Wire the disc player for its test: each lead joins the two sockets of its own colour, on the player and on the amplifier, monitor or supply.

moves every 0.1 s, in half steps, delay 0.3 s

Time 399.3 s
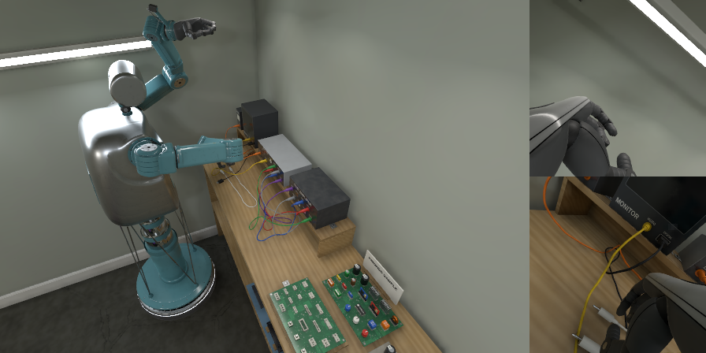C539 R438725551496600507589501546008t518531606i518564608m506543575e458651480 L447551510567517428426513435018t517476607i517430608m507457574e390605571

hold
R520514511498496506500
R536528520494494511500
R530534516
R515530507
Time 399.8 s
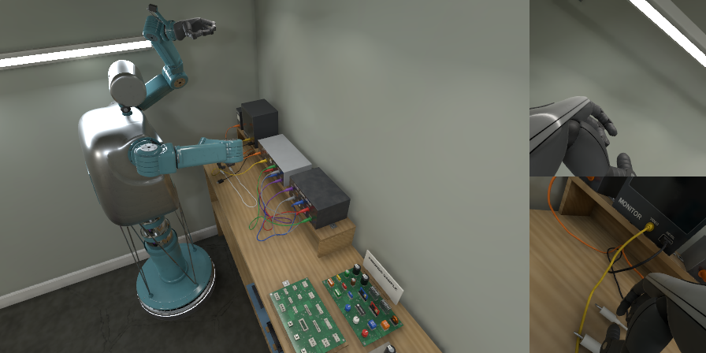C539 R438726551496600507588500547008t518531606i518564608m506543575e458652480 L447551510567517428426513435018t517476607i517430608m507457574e390605571

R504522501
R500516500t500503500i501497500
Rt500505500i501495500
hold
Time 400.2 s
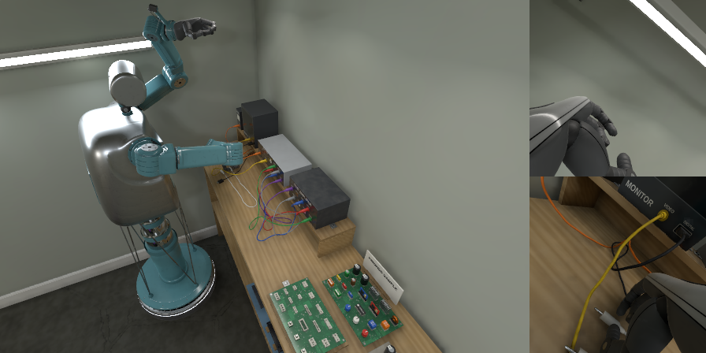C539 R443732554491600505587505549008t518531606i518564608m506543575e458654479 L447551510567517428426513434018t517476607i517430608m507457574e390605571

R498504499i500496500
Rt500497500
Rt501504497i501494497m500500498
Rt501512492i502488493m500500497
